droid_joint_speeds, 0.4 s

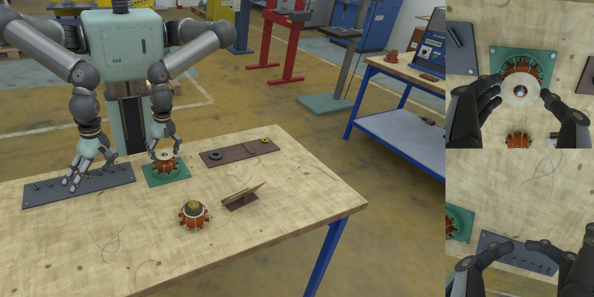R joints 117 25 -130 86 -64 26 -148, 605 -210 155, 0 0 -100, 44 -90 0, 15, tips 0 -17 129, 23 103 129, 0 15 130, -23 103 129. L joints 104 14 -112 101 -68 10 86, 493 24 96, 0 -3 -100, 0 100 -3, 67, tips 0 44 145, 23 -38 147, 0 -41 147, -23 -39 147. Torso joints 751. Base. Camera 1402 -196 771, -73 38 -57, 43 90 5

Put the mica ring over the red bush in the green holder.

[0.00, 0.00, 0.00, 0.00, 0.00, 0.00, 0.00, 0.88, 0.000, 0.000, 0.000, 0.000, 0.000, 0.000, 0.000, 0.000, 0.000, 0.000, 0.000, 0.000, -0.06, -0.01, -0.03, -0.02, 0.03, -0.06, -0.01, 0.58, 0.000, 0.000, 0.000, 0.000, 0.000, 0.000, 0.000, 0.000, 0.000, 0.000, 0.000, 0.000, 0.000, 0.000, 0.000, 0.000]
